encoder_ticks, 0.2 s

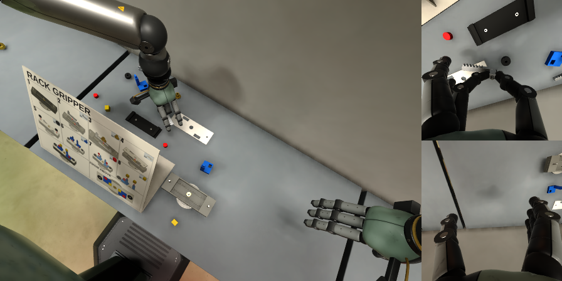R joints 153 66 -146 116 -85 22 40, 424 -418 1153, -1 0 -100, 0 100 0, 126, tips 0 -75 145, 23 74 147, 0 74 147, -23 74 147. L joints 92 27 -113 91 -68 1 35, 547 150 931, 1 0 -100, 48 88 1, 6, tips 0 14 144, 23 -78 145, 0 -9 146, -23 -78 145. Torso joints 829. Base. Camera 274 -121 1582, 37 10 -93, 51 -85 11
3791,2793,385,3373,1086,2295,2503,126,0,-75,145,23,74,147,0,74,147,-23,74,147,3099,2357,768,3085,1271,2058,2451,6,0,14,144,23,-78,145,0,-9,146,-23,-78,145,829,0,0,2048

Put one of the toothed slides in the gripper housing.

3791,2794,385,3373,1087,2295,2502,126,0,-75,145,23,74,147,0,74,147,-23,74,147,3094,2261,792,3038,1249,2071,2554,0,0,-4,136,23,-77,146,0,18,131,-23,-78,145,830,0,0,2048
